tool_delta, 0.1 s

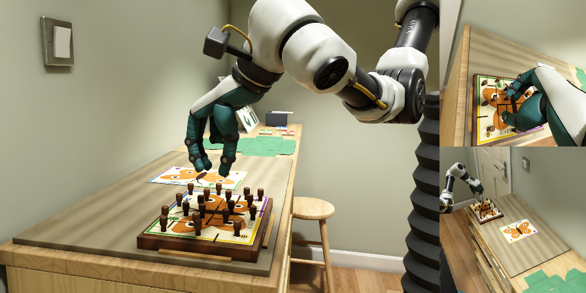R -8 133 551, -1 100 1, -72 -1 69, 27, tips 15 26 125, 24 67 125, 6 68 125, -10 40 66, -21 39 59. Base. Camera 277, 0 19 98, 100 -1 0

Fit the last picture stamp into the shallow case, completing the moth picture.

R523464499501500463500t500500500i500501500m500501500r500500500l500500499 B500500500
